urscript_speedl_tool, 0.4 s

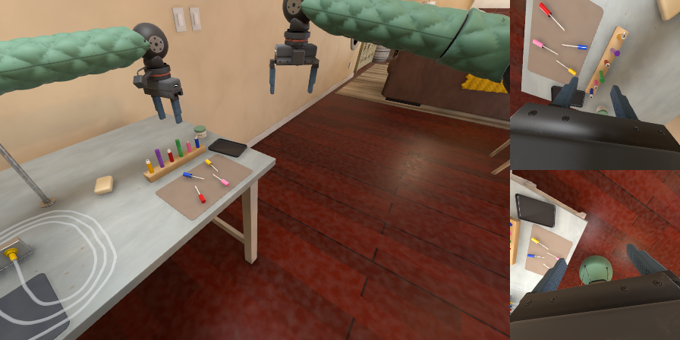R 115 209 676, 0 100 0, 100 0 8, 110. L -275 288 642, 0 100 0, -90 0 43, 60. Camera 494, 0 62 78, 100 0 0

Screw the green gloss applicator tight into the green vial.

halt
